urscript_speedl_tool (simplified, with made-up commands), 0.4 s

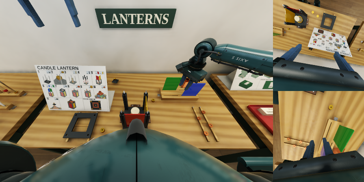R 268 365 361, -1 100 -1, -46 0 89, 29. L -250 72 354, 0 100 0, -100 0 0, 110. Base. Head 0 49. Camera 564, 0 75 66, 100 0 0

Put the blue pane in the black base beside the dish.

right: speedl(in_tool([-0.245, -0.005, 0.015, -0.01, 0.00, 1.00]), a=5)
right: rq_move(188)
left: speedl(in_tool([0.000, 0.000, 0.000, 0.00, 0.00, 0.00]), a=5)
left: rq_move(0)
set_base([0.000, 0.000, 0.000])
set_head([0.00, 0.00])
